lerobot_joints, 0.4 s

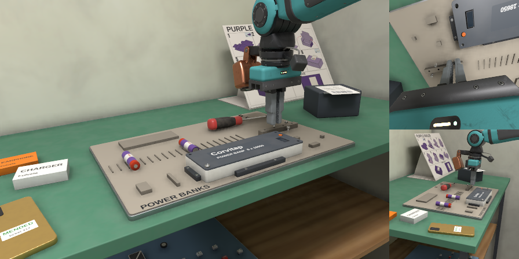R joints 7 -14 119 0 75 -5, 500 -55 905, 0 0 -100, 4 100 0, 7. Camera 25 431 1106, 82 -47 -32, -51 -86 -5
{"j1.pos": 7.0, "j2.pos": -14.0, "j3.pos": 119.1, "j4.pos": -0.1, "j5.pos": 75.0, "j6.pos": -4.7, "grip.pos": 7}

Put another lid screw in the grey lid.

{"j1.pos": 2.7, "j2.pos": -15.1, "j3.pos": 117.3, "j4.pos": -0.3, "j5.pos": 77.8, "j6.pos": -27.7, "grip.pos": 0}
